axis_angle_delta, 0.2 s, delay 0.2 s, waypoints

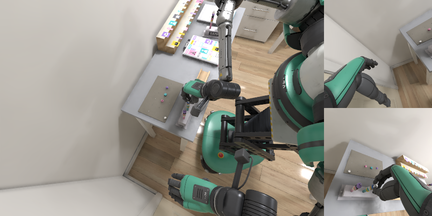R 402 35 963, 0 1 -100, 81 -58 0, 4, tips 15 39 124, 24 59 125, 6 56 124, -10 43 56, -22 42 51. L 356 347 1017, 0 0 -100, -100 0 0, 96, tips 15 12 123, 21 -106 124, 4 -106 125, -13 -107 122, -28 -104 102. Base. Camera 405 320 1537, 17 -36 -92, -97 -22 -10

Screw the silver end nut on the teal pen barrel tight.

right position: 0.0 0.0 -0.1; rotation: 0.00 0.00 1.00 17.3; gripper: 0.5; thumb: 0.0 -0.2 0.0; index: 0.0 0.1 0.0; middle: 0.0 0.1 0.0; ring: 0.0 0.0 0.0; little: 0.1 -0.1 0.1
left position: 0.0 0.0 -0.1
base: 0.0 0.0 0.0
